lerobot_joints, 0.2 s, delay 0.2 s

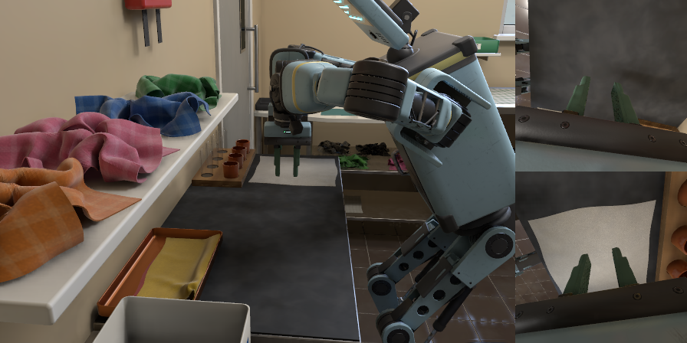R joints 131 12 -91 102 -77 89 -1, 422 16 101, -1 0 -100, 100 0 -1, 33. L joints -29 128 65 122 107 -81 -25, 422 234 100, 1 1 -100, 100 1 1, 33. Torso joints 388. Base. Camera 411 1334 498, 7 -94 -34, -100 -7 -1
{"right_j1.pos": 131.1, "right_j2.pos": 12.0, "right_j3.pos": -90.9, "right_j4.pos": 101.6, "right_j5.pos": -77.1, "right_j6.pos": 89.0, "right_j7.pos": -0.8, "right_grip.pos": 30, "left_j1.pos": -28.9, "left_j2.pos": 128.2, "left_j3.pos": 64.9, "left_j4.pos": 122.4, "left_j5.pos": 107.1, "left_j6.pos": -81.3, "left_j7.pos": -24.5, "left_grip.pos": 30, "t1.pos": 388.3, "forward.pos": 0.0, "left.pos": 0.0, "turn_left.pos": 0.0}

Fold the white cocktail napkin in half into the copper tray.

{"right_j1.pos": 131.1, "right_j2.pos": 12.0, "right_j3.pos": -90.9, "right_j4.pos": 101.5, "right_j5.pos": -77.1, "right_j6.pos": 89.0, "right_j7.pos": -0.9, "right_grip.pos": 30, "left_j1.pos": -29.0, "left_j2.pos": 128.2, "left_j3.pos": 64.9, "left_j4.pos": 122.3, "left_j5.pos": 107.0, "left_j6.pos": -81.3, "left_j7.pos": -24.6, "left_grip.pos": 30, "t1.pos": 388.3, "forward.pos": -12.3, "left.pos": -59.4, "turn_left.pos": -1.9}
